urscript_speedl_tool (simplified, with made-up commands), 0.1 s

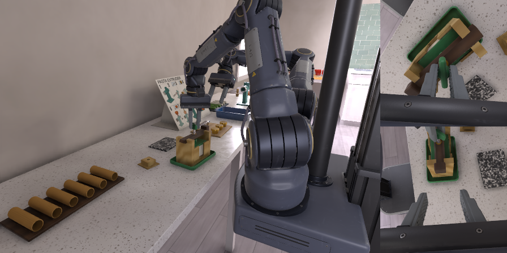R 113 216 1046, -32 81 -49, -83 1 56, 50. L 20 288 895, -1 100 0, -99 -1 -11, 17. Base. Camera 432, 0 31 95, 100 -1 0

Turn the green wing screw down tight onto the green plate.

right: speedl(in_tool([0.000, 0.000, 0.000, 0.00, 0.00, 0.00]), a=5)
right: rq_move(139)
left: speedl(in_tool([0.000, -0.001, 0.000, -0.04, 0.01, 2.10]), a=5)
left: rq_move(255)
set_base([0.000, 0.000, 0.00])
